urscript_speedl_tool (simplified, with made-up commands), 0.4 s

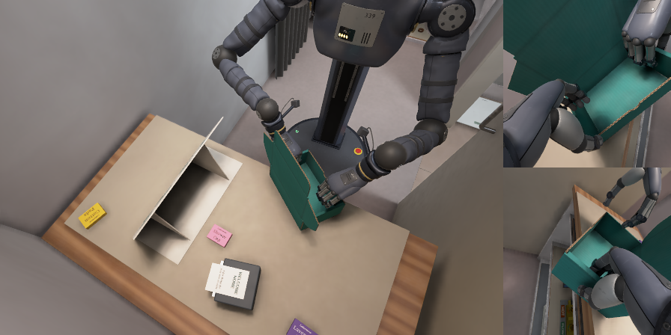R 87 911 494, 6 99 -9, 57 -11 -81, 3, tips 17 39 123, 19 57 125, 4 56 124, -12 53 120, -27 55 109. L 201 836 343, 0 100 -1, 97 1 25, 61, tips 15 -9 124, 21 -85 125, 4 -84 125, -12 -85 122, -27 -87 109. Base. Camera 1782, -6 89 46, 100 7 0

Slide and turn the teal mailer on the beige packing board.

right: speedl(in_tool([-0.081, 0.080, 0.007, 0.00, 0.06, -0.61]), a=5)
right: rq_move(255)
right: set_thumb([-0.003, -0.001, 0.001])
right: set_index([0.000, 0.000, 0.000])
right: set_middle([-0.001, 0.003, 0.004])
right: set_ring([0.000, 0.000, 0.000])
right: set_little([0.000, 0.000, 0.000])
left: speedl(in_tool([-0.163, 0.164, -0.018, 0.00, 0.02, -0.19]), a=5)
left: rq_move(94)
left: set_thumb([0.000, 0.000, 0.000])
left: set_index([0.000, 0.000, 0.000])
left: set_middle([0.000, 0.000, 0.000])
left: set_ring([0.000, 0.000, 0.000])
left: set_little([0.000, 0.000, 0.000])
set_base([0.000, 0.000, 0.000])
